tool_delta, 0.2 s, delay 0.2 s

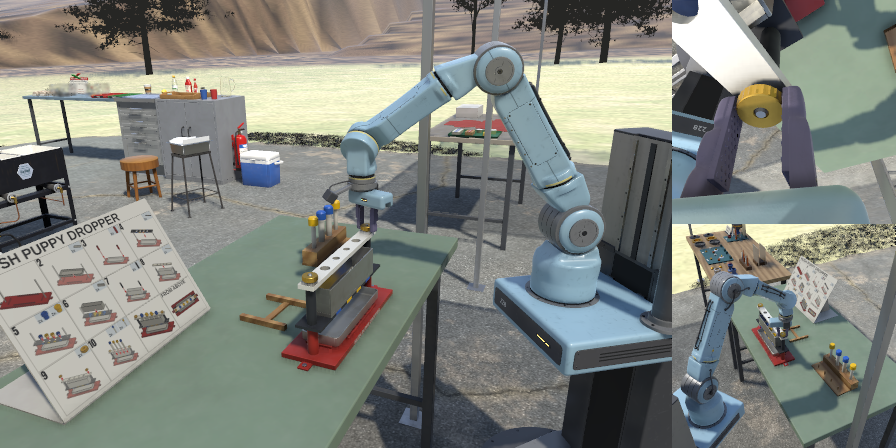R 55 412 1173, 0 100 0, -72 0 69, 29. Camera 596, -1 33 94, 100 2 0

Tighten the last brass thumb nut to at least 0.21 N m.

R496499500500500527491
